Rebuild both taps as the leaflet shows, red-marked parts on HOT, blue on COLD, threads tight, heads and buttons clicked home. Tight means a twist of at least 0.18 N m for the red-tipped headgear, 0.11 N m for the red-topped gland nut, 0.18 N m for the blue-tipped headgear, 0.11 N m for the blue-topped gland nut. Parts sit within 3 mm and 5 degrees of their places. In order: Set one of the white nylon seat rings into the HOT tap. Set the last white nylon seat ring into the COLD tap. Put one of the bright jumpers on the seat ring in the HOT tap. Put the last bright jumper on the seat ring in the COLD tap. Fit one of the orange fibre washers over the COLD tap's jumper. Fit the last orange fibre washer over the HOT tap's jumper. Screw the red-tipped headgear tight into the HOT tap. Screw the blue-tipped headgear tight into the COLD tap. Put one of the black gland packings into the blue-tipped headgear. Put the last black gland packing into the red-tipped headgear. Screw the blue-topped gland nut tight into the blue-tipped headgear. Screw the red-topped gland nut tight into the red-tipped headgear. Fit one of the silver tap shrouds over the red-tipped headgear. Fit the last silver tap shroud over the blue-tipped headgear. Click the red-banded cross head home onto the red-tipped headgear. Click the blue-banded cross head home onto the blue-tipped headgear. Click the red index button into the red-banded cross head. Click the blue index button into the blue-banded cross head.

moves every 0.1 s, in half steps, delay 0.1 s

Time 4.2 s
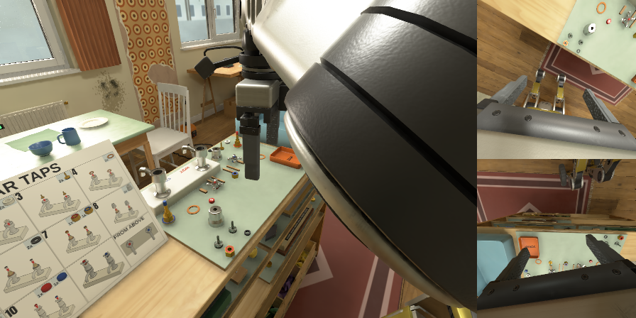C530 R559562412500600500464500407110e628522424 L510554341500600500536500593110e517510270

hold
R500494500 L500494500
R500482500e500482500 L500482500e500482500
R500464500e500464500 L500466500e500464500
R500452500e500454500 L500452500e500454500
R500448500e499452498 L500448500e503454501
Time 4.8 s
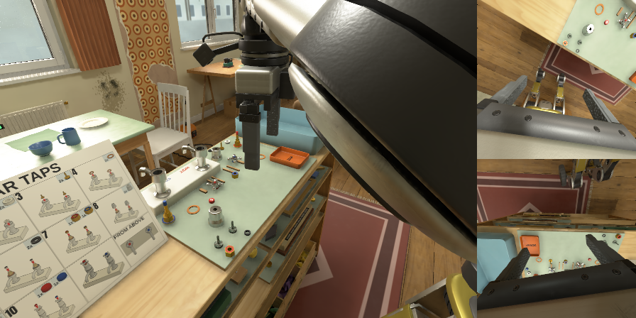C530 R559556412500600500464500407110e628518424 L510548341500600500536500593110e517506270

R500452500e499454498 L500452500e503456501
R500458500e500458500 L500458500e500460500
R500466500e501462502 L500466500e497462499
R500480500e501472504 L500478500e497468497
hold
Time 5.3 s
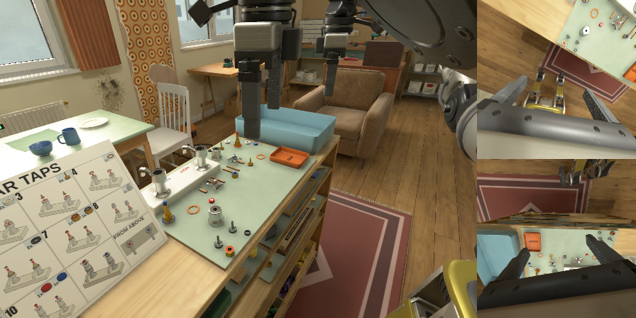C530 R559545412500600500464500407110e628505424 L510536341500600500536500593110e517493270

R500500500
hold
hold
hold
L500500500 B500500502
B502500506
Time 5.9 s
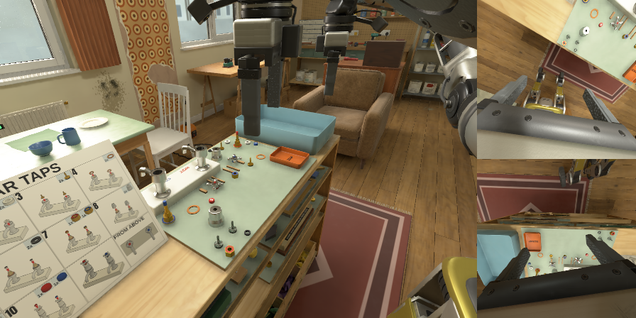C530 R559545412500600500464500407110e628505424 L510536341500600500536500593110e517492270

B504500513
B506500521
B508500529
R497500499 L499500498 B510500535
B512501542
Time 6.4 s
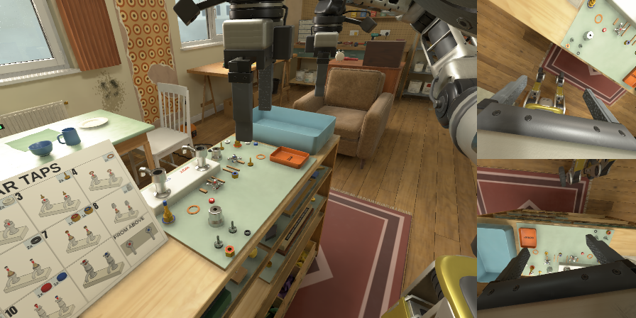C530 R550545410500600500470500405110e619505426 L506537336500600500530500595110e517492265

B514501548
B515501554
B517501559
B518501564
L499500498 B520501569
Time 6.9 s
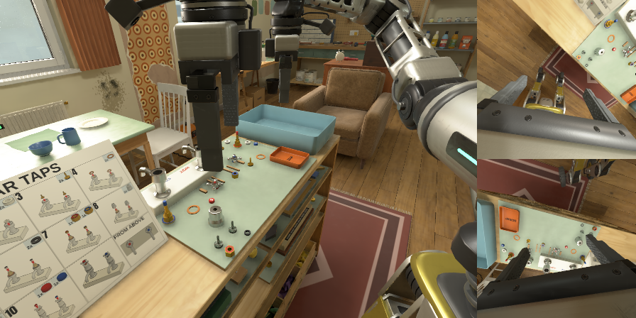C530 R524545400500600500488500401110e589504429 L494537319500600500512500599110e519492252

B521501573
R499500498 L499500498 B522501577
B522502579
B523502582
B523502583
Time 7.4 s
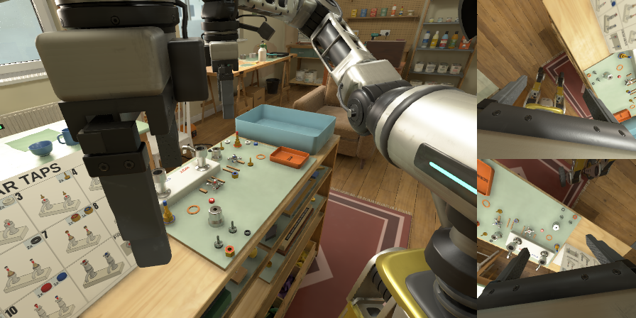C530 R487545374500600500519500402110e535504419 L483537288500600500481500598110e527492229

B524502585
B524502585
B524502585
B524502584
B523502583
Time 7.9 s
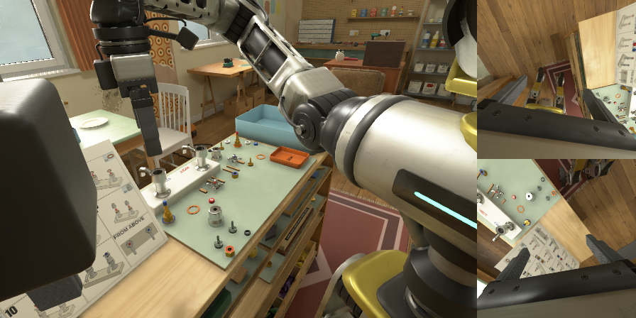C530 R458545336500600500549500413110e490504394 L481537253500600500451500587110e542492211

B522502580
B522501577
B521501574
B520501571
B519501567
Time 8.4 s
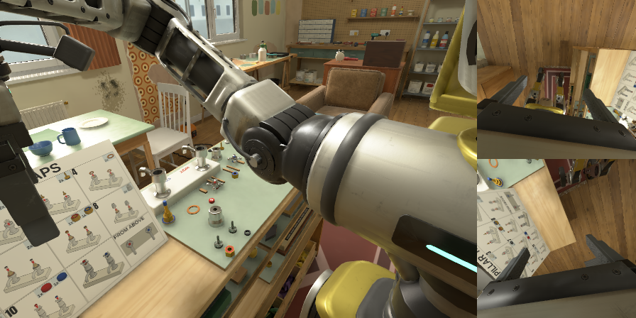C530 R444545295500600500572500430110e457504361 L490537222500600500428500570110e560492200

B518501562
B516501556
B514501550
B512501544
B511500538
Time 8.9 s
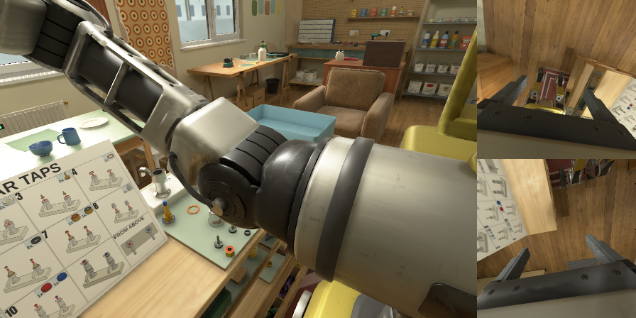C530 R441545263500600500585500447110e441504332 L502537202500600500415500553110e574492196

R499500503 B509500531
R499500503 L498500501 B507500524
B504500517
R501498502 L499498503 B502500510
B500500503
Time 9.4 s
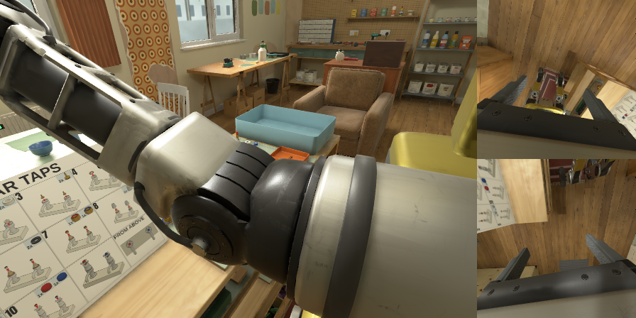C530 R442545250500600500590500456110e436504321 L508537194500600500410500544110e579492195

B493500496
B484500489
B473501483
B464501478
R501500504 B456501474
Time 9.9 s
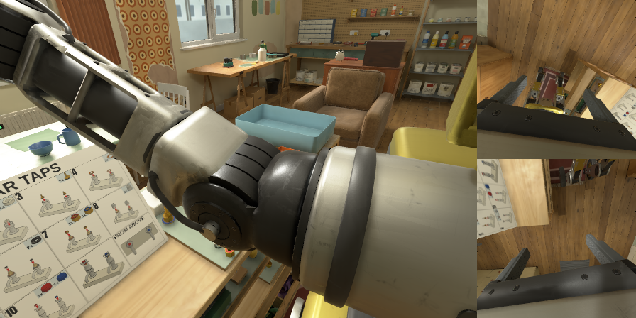C530 R444545260500600500588500453110e443504334 L509537203500600500412500547110e580492203

L501500502 B449501469
L499500503 B442502465
R501498504 B437502462
B434502460
B432503458
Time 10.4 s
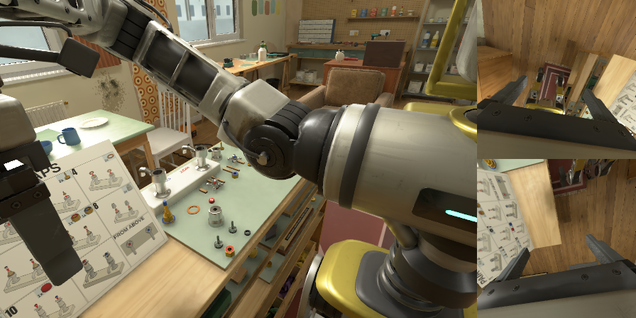C530 R457545301500600500582500442110e466505376 L513536235500600500418500558110e585492228

B430503458
B431503458
B433502459
B436502461
B441502464
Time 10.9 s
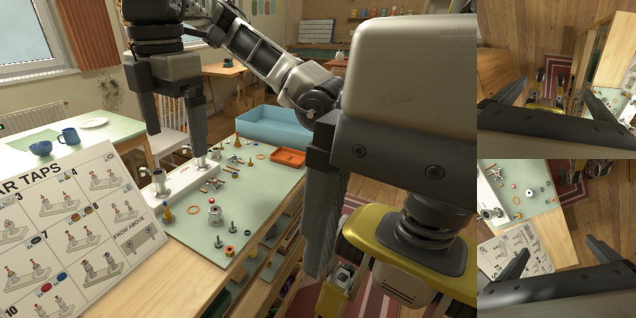C530 R480545348500600500571500430110e500505420 L525536274500600500429500570110e594492255

B447502468
B454501472
B462501477
B471501482
R498500494 L499502496 B480500488
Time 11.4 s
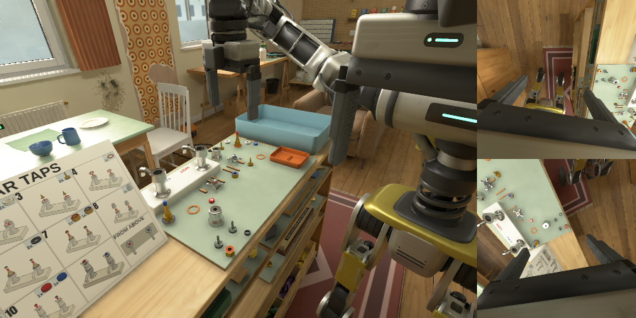C530 R500545377500600500564500423110e525505445 L537536299500600500436500577110e603492271

R498500494 B490500494
hold
R497502499
L499500498
hold
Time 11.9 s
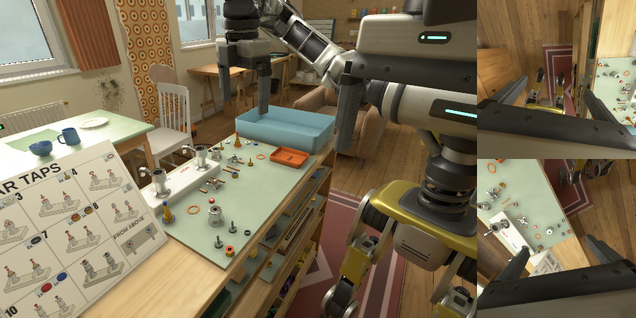C530 R502545381500600500562500422110e527505447 L538537302500600500438500578110e604492273

hold
hold
R499502503500502500500
R502508521500508500500
R504516544500516500460
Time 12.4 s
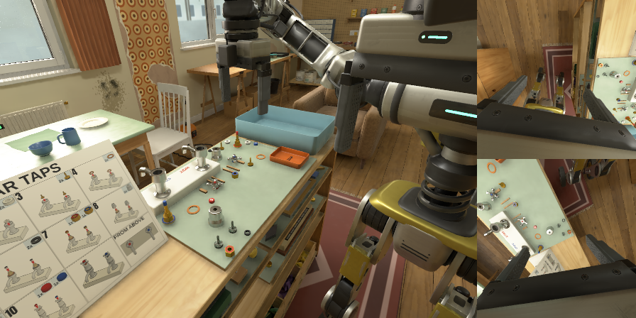C530 R503545382500600500561500421110e528506449 L539536302500600500438500578110e604492273

R505526569500528500460
R504534584500534500460
R504528567500528500460e496608534
R502518540502516499468e507550519
R504510526502510499500e519510516
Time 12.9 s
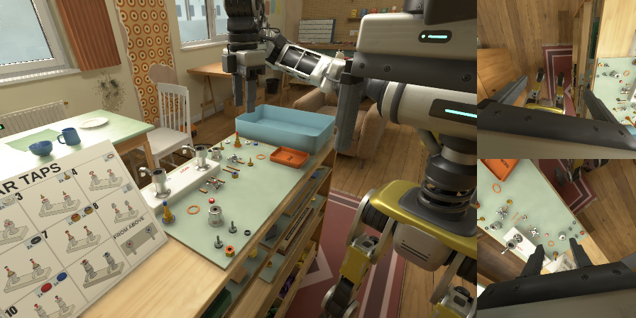C530 R503552398500600499542499409033e528530459 L539536303500600500438500578110e604492273

R503510525502510499500e527498520
R502510527502510499500e534486521
R502512527502510499500
R501510525500512500500
R503512529500512500500
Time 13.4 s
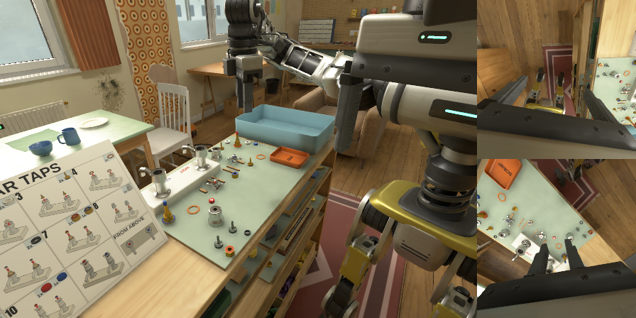C530 R504554404500600500534500406032e535527463 L539536303500600500438500578110e604492273

R504522554500522500500e581458527
R506534583500534500500
R508538600501540502500
R507540602501540502500
R505540603500542500500
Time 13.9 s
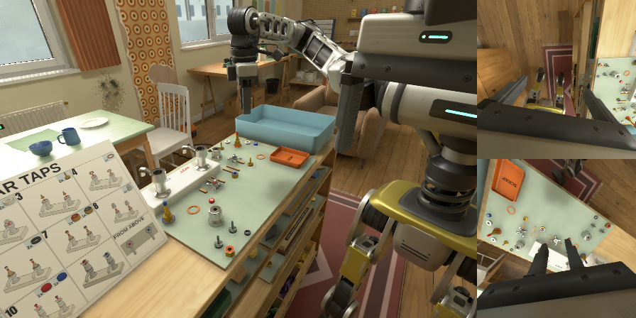C530 R505562424500600500506500400032e562518471 L539536303500600500438500578110e604492273

R505540603500542500500e567506508
R507540602500542500500e556512506
R506542600502540499500
R506542600502540499500
R506540600502542499500
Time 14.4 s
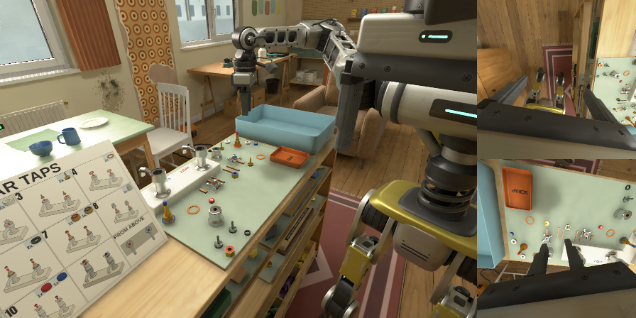C530 R506572449500600499472500404032e575519472 L539536303500600500438500578110e604492273

R506540600500542500500
R507540602501540502500
R506540600503540501500
R506540600502542499500
R506542600500542500500
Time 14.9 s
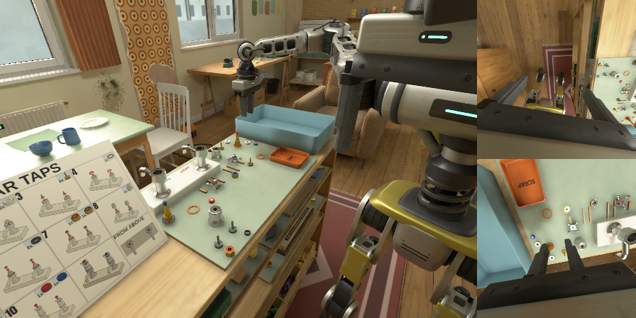C530 R508584479500600500435500424032e579521473 L539536303500600500438500578110e604492273

R505548597500540500500
R505560586502534499500
R503574574503530501500
R502590551503520501500
R500600528500510500500
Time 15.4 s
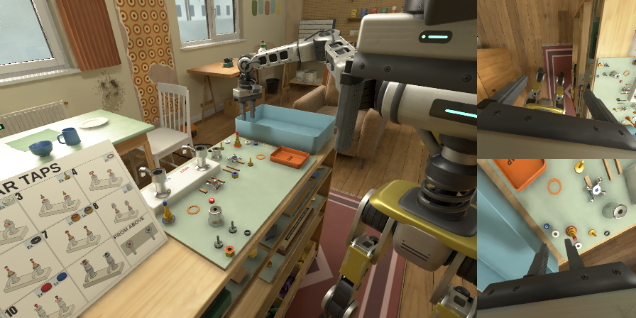C530 R510598501500600500415500448032e574527474 L539536303500600500438500578110e604492273

R499594509500504500500
R498578501
R499552498
R500530500
R500512500
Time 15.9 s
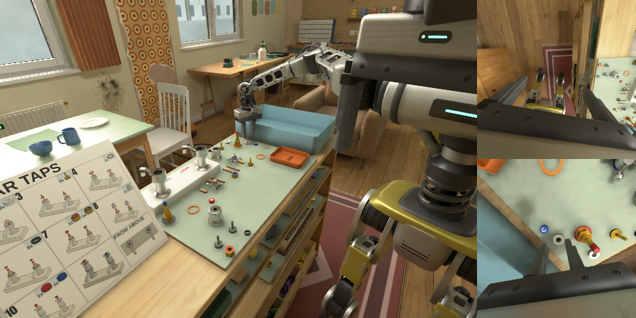C530 R510620504500600500412500452032e569536475 L539536303500600500438500578110e604492273

R500504500
hold
hold
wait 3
R495512498
R492524495
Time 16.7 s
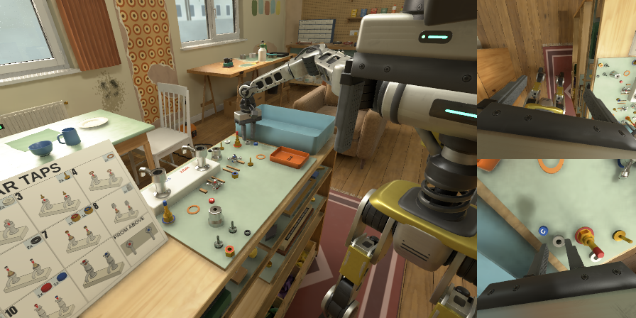C530 R509623504500600500412500452032e568537475 L539536302500600500438500578110e604492273

R493522494
R497512499
R500506500
R500502500
hold
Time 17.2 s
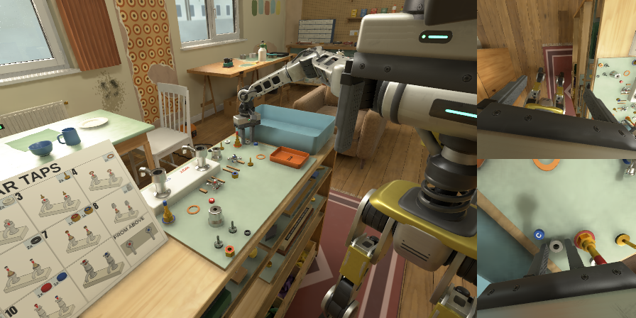C530 R508626504500600500412500452032e566539475 L539536303500600500438500578110e604492273

R500500500500500500487
hold
hold
hold
hold
R500500500500500500493
R500500500500500500504
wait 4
R500478500e511494500
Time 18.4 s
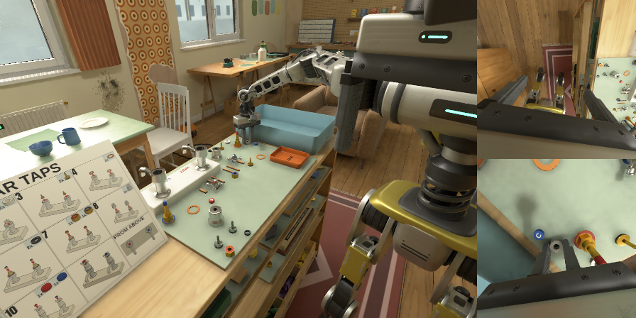C530 R508626504500600500412500452024e566539475 L539536303500600500438500578110e604492273

R499454498e517482500
R497428493e521468498
R490412485e518462497
R476414464
R459430443
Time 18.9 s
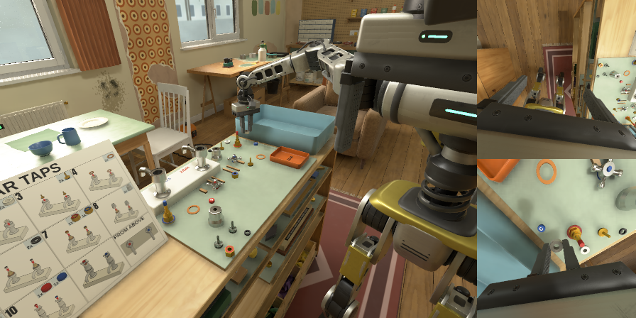C530 R506608500500600500412500452024e570531475 L539536303500600500438500578110e604492273

R446452426
R440468416
R440480412
R439484414e455504494
R439484414e452510493
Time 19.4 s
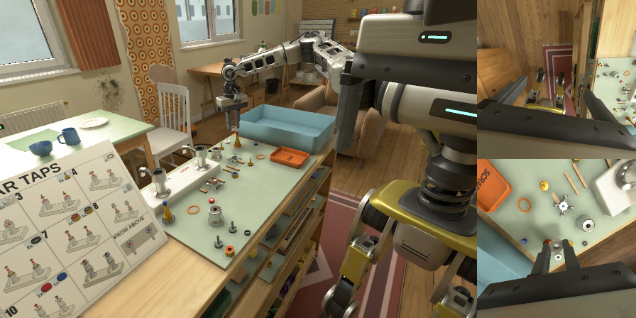C530 R492599480500600500412500452024e563526473 L539536302500600500438500578110e604492273

R438484412e447510490
R438482412e441508486
R439484414e438514483
R439486414e436520479
R440486416e435524476
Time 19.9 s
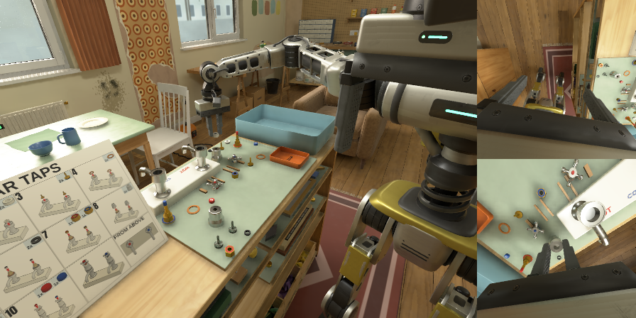C530 R474594454500600500412500452024e544530469 L539536303500600500438500578110e604492273

R448492426e441528475
R458500441
R476508464
R491514486
R497510499
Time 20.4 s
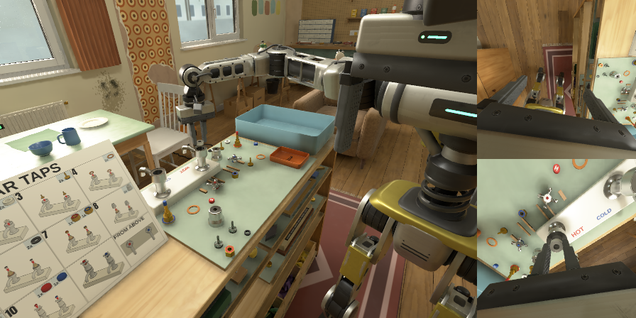C530 R466595441500600500412500452024e534535464 L539536302500600500438500578110e604492273

hold
hold
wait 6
R500510500
R501520502
R501520502
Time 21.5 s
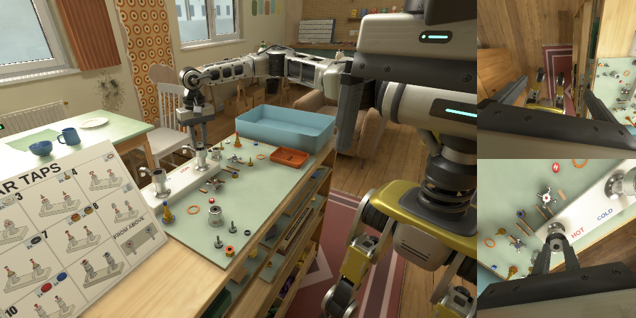C530 R465597441500600500412500452024e534535464 L539536303500600500438500578110e604492273

R500514500
R500508500
hold
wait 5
R500502500500500500510
R500502500500500500506
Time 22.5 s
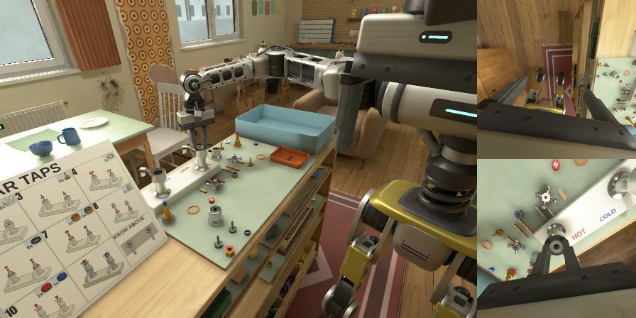C530 R465599441500600500412500452024e534535464 L539536302500600500438500578110e604492273

hold
hold
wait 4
R501482502
R504464511500500500503
R512470543500504500500
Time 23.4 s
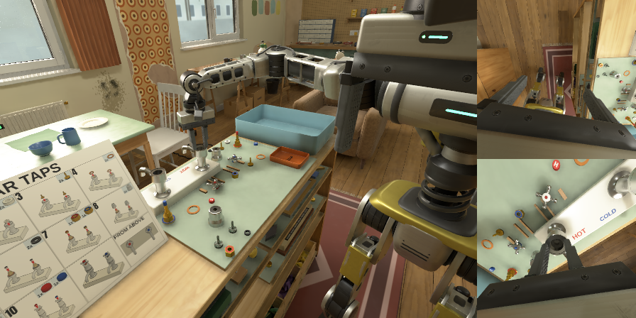C530 R466598441500600500412500452030e534535464 L539536303500600500438500578110e604492273

R522492573500506500500
R528516590500506500500
R530532594500506500500
R530540594500508500500
R529540592500508500500
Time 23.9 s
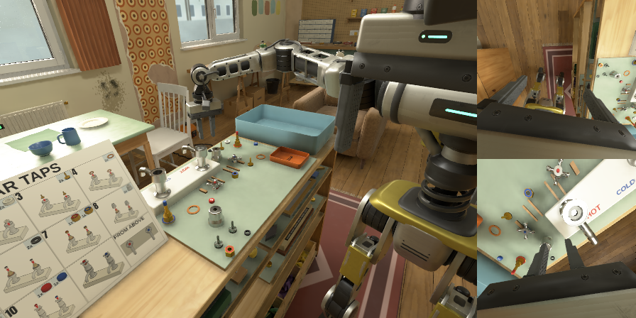C530 R472599462500600500410500457033e543531468 L539536303500600500438500578110e604492273

R529540592501506502500e516504509
R530540594501506502500e514510508
R529540592500508500500
R529540592500508500500
R528542590500506500500
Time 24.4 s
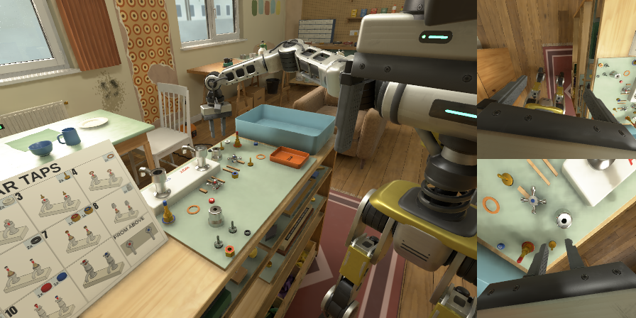C530 R480610487500600500407500463033e546533470 L539536303500600500438500578110e604492273

R527544588502506499500
R522542575502506499500
R517538556500504500500
R508528531
R502518512
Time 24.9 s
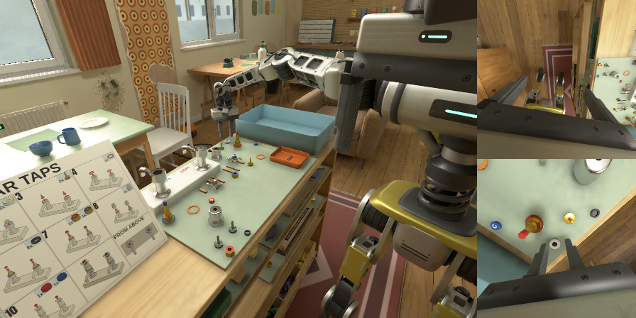C530 R485621507500600499405500468033e539540467 L539536303500600500438500578110e604492273

R501510502
hold
hold
hold
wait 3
R501512502
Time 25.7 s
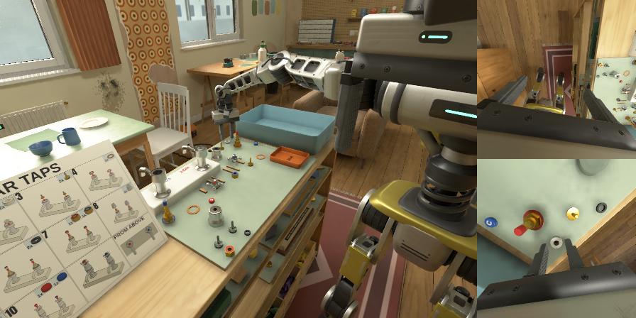C530 R485622507500600500405500468033e539540467 L539536303500600500438500578110e604492273

R501524502500502500500
R500522500
R500512500
R500504500
hold
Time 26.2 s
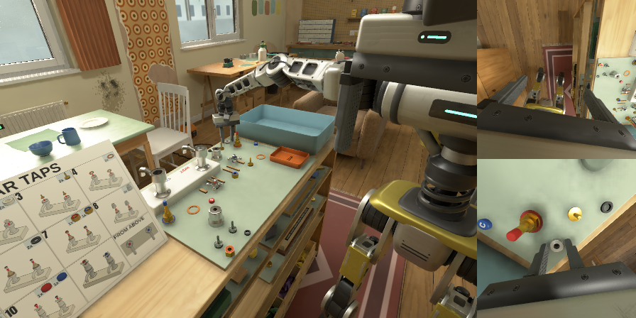C530 R486626508500600500405500468033e537542466 L539536303500600500438500578110e604492273

hold
R500500500500500500487
hold
hold
R500500500500500500494
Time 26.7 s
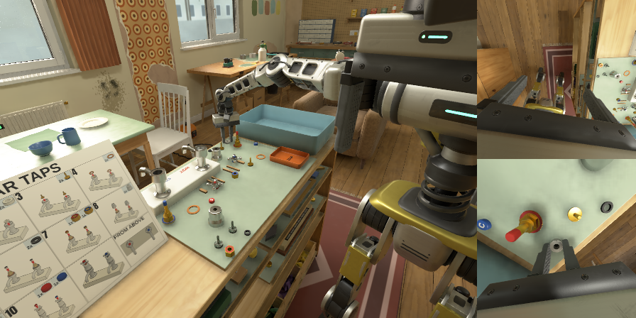C530 R486626507500600500405500468024e536542466 L539536303500600500438500578110e604492273

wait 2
R502478499
R501452497
R497424493
R490408478e538464515
R478412453
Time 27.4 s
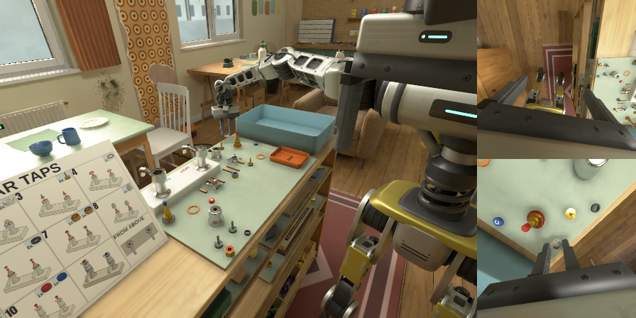C530 R485612505500600500405500468024e543536469 L539536303500600500438500578110e604492273

R466430429500500500500
R457454411
R454472402
R452480398
R452482398
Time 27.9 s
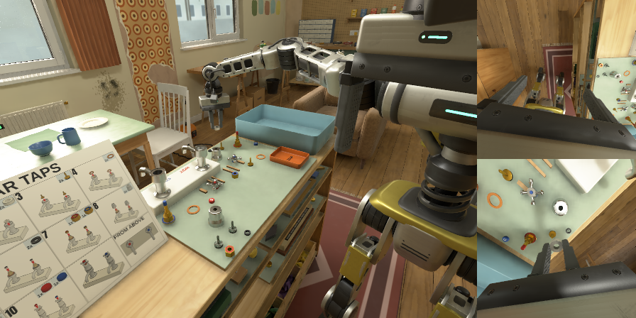C530 R475600485500600500405500468024e545530469 L539536303500600500438500578110e604492273

R453484400
R452484398
R452484398
R453482400
R453482400
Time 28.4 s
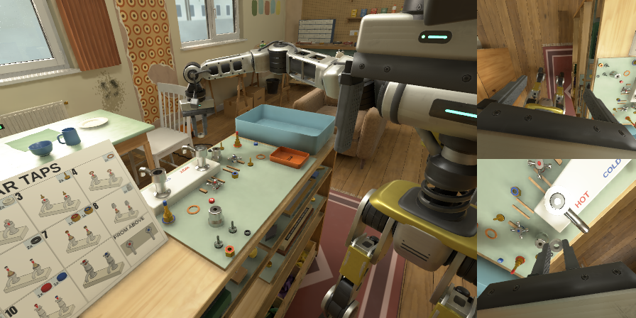C530 R463595458500600500405500468024e536533465 L539536303500600500438500578110e604492273

R453482400
R453482400
R453482400
R453484400
R453484400e439526429
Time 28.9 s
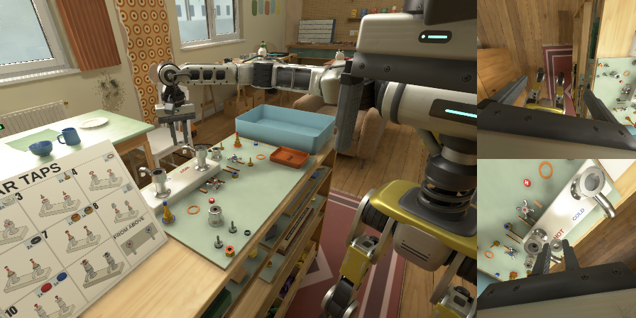C530 R451590431500600500405500468024e521542454 L539536303500600500438500578110e604492273

R452488398e439514420
R454494402
R464518424
R474538450
R486538475
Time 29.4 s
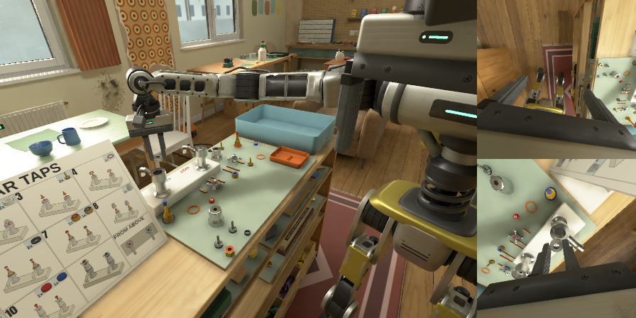C530 R440591407500600500405500468024e507547433 L539536302500600500438500578110e604492273

R497526493
R500514500
hold
hold
hold
hold
